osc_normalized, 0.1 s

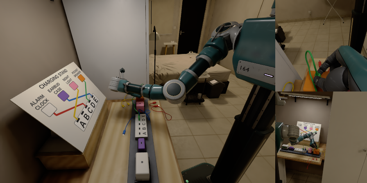R 402 -429 133, -34 -61 -71, -88 48 0, 0, tips 17 38 124, 16 55 125, 7 45 62, -10 43 56, -22 42 51. Base. Camera 629 282 556, -25 -84 -49, -95 31 -5

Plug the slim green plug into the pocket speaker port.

[0.003, -0.001, -0.007, 0.000, 0.000, 0.056, 1.00, 0.000, 0.000, 0.000, 0.000, 0.000, 0.000, 0.000, 0.000, 0.000, 0.000, 0.000, 0.000, 0.000, 0.000, 0.000, 0.000, 0.000, 0.000]
